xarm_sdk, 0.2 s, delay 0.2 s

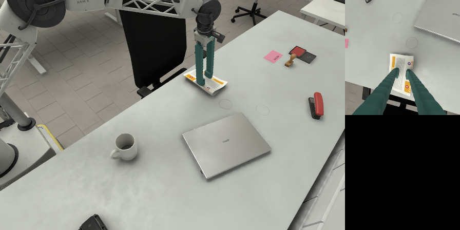R 502 1022 809, 0 24 -97, 0 -97 -24, 34. Camera 943 306 1535, -41 45 -79, 70 71 4
arm.set_servo_cartesian([502.1, 1022.4, 809.5, -165.9, 0.1, 0.1])
arm.set_gripper_position(153)

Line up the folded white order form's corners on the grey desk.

arm.set_servo_cartesian([502.2, 1013.4, 794.3, -168.5, 0.2, 0.1])
